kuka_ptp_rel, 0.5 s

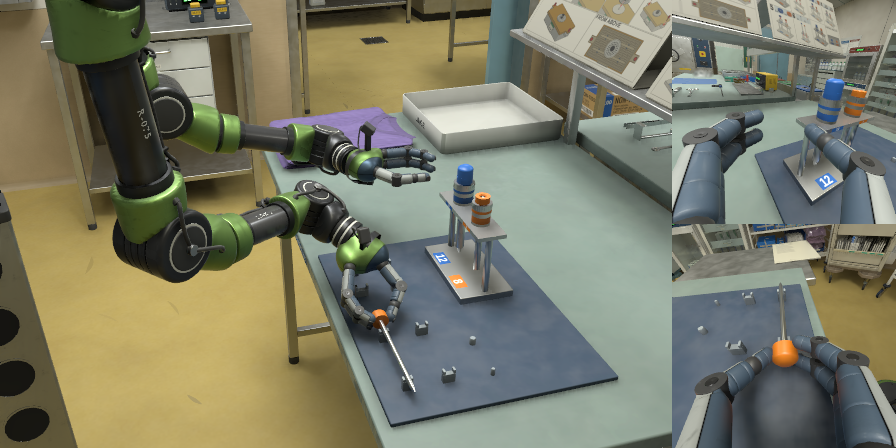R joints -26 -1 79 -68 -83 -150, 424 -269 39, -24 -83 -50, -96 28 -1, 18, tips 0 -18 144, 12 17 146, -12 17 146. L joints -9 20 53 94 -78 -18, 664 -63 157, 69 -72 0, -72 -69 0, 45, tips 0 31 145, 12 -30 146, -12 -30 146. Torso joints 738. Base. Camera -81 -1025 735, 43 75 -50, 86 -51 -2

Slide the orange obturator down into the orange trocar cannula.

R: PTP_REL {A1 5.05, A2 1.00, A3 20.46, A4 7.20, A5 -4.89, A6 -7.15}
R: GRIP(3.2)
R: SET_thumb({thumb_x 0.0, thumb_y -0.4, thumb_z 0.9})
L: PTP_REL {A1 0.01, A2 0.09, A3 -0.18, A4 0.02, A5 -0.02, A6 -0.07}
L: GRIP(44.8)
